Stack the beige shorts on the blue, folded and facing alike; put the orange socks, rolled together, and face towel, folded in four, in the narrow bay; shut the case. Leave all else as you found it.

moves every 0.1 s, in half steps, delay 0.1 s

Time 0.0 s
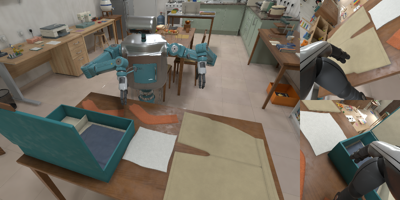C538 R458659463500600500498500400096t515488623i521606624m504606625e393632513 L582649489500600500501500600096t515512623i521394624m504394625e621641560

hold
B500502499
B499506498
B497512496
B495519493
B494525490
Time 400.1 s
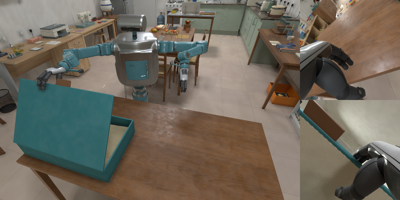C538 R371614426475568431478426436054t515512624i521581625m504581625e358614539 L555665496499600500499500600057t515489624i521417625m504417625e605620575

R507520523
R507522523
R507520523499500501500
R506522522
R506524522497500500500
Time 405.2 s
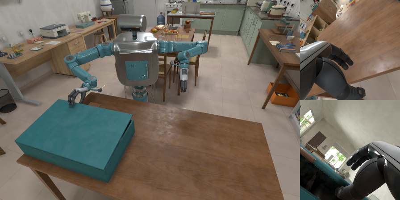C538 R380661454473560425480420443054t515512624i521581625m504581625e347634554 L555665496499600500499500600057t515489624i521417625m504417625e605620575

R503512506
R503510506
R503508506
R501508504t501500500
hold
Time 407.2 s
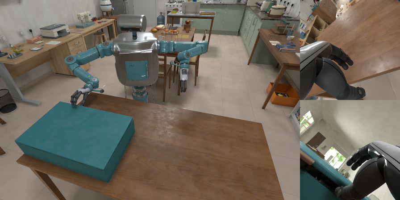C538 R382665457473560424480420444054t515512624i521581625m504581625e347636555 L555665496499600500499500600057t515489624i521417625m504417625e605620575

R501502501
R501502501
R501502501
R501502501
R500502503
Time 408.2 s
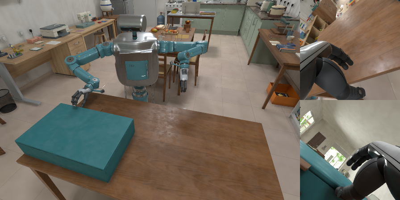C538 R382666458473560424480420444054t515513624i521581625m504581625e346637555 L555665496499600500499500600057t515489624i521417625m504417625e605620575

R500502500
hold
R500502500
R500502503
hold
R500502500
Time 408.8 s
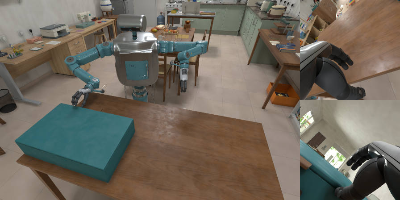C538 R382667458473560424480420444055t515512624i521581625m504581625e346637555 L555665496499600500499500600057t515489624i521417625m504417625e605620575

R500502500
R500504500
hold
R500502500
R501502501
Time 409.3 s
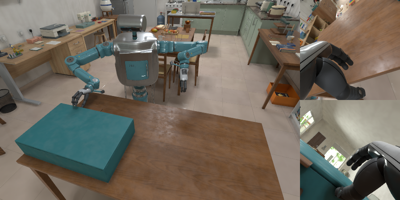C538 R382667459473560424480420444055t515512624i521581625m504581625e346637555 L555665496499600500499500600057t515489624i521417625m504417625e605620575

hold
R501504501
hold
hold
R500502500
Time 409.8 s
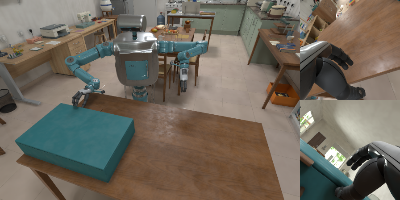C538 R382668459473560424480420444055t515512624i521581625m504581625e347638555 L555665496499600500499500600057t515489624i521417625m504417625e605620575

R500504503
R500504503
R501502504
R501502504
R501504504
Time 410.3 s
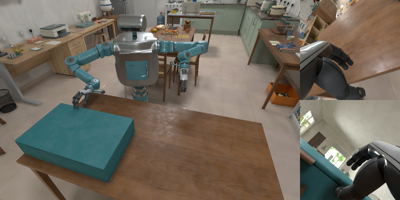C538 R382669460473560424480420444055t515512624i521581625m504581625e347638555 L555665496499600500499500600057t515489624i521417625m504417625e605620575

hold
hold
hold
R502496509504500499500t500499500i500502500m500502500
R506492519509500498500t500498500i500503500m500503500
R507488523511500498500t500497500m500503500
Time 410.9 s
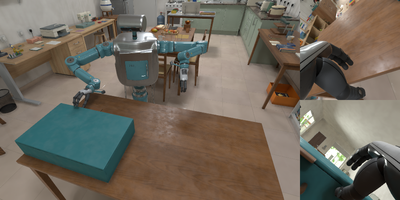C538 R383669461474561425480420443055t515512624i521582625m504582625e346638556 L555665496499600500499500600057t515489624i521417625m504417625e605620575

R509488524513500496500i500502500e491480508
R507488526513500496500t501497500i500503500m500503500
R507486526513500496500i500502500m500502500
R506484527516502494500t500497500i500503500m500503500
R507482526520502492500t500498500
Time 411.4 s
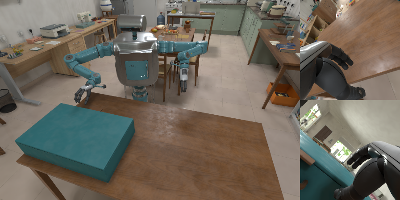C538 R385666467476569432477428435063t515508624i521586625m504586625e344634558 L555665496499600500499500600057t515489624i521417625m504417625e605620575

R507480526523500493500t500497500i500503500m500503500
R509480527523500493500
R507478529523500493500t500496500i500503500m500503500
R507478529524500491500t500498500i500502500
R506476530524500491500t500497500i500503500m500503500
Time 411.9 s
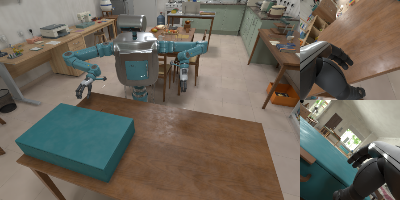C538 R387661475481582447472443422070t515504624i521590625m504590625e342629561 L555665496499600500499500600057t515489624i521417625m504417625e605620575

R508476530523500493500
R506474530523500493500t500496500i500503500m500503500
R506472530524500491500t500498500
R505470533524500491500t500497500i500503500m500503500
R507472531523500493500t500498500
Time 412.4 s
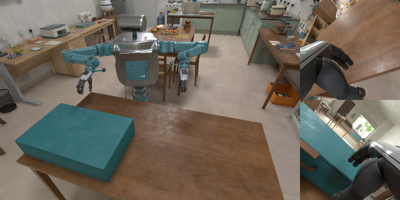C538 R389655484488593466469464412079t515500624i522594625m504593625e341624563 L555665496499600500499500600057t515489624i521417625m504417625e605620575

R505484520m500502500
R503494506
hold
R499500499501500499500
hold
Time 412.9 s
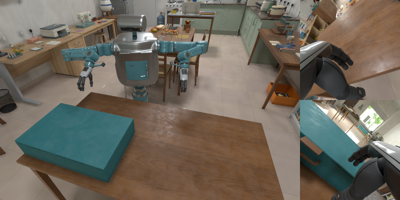C538 R390652489491596475468474409083t515498624i522596625m504596625e341622563 L555665496499600500499500600057t515489624i521417625m504417625e605620575

R500500500
hold
hold
hold
hold
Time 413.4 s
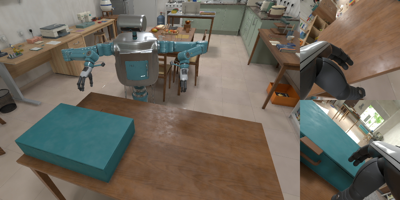C538 R390652488492597476467474409083t515498624i522596625m504596625e341622563 L555665496499600500499500600057t515489624i521417625m504417625e605620575

hold
hold
hold
hold
hold
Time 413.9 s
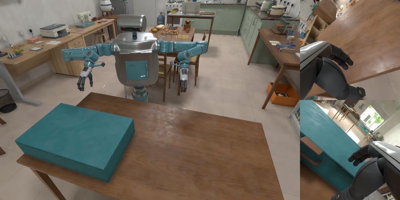C538 R390652488492597476467474409083t515498624i522596625m504596625e341622563 L555665496499600500499500600057t515489624i521417625m504417625e605620575

done
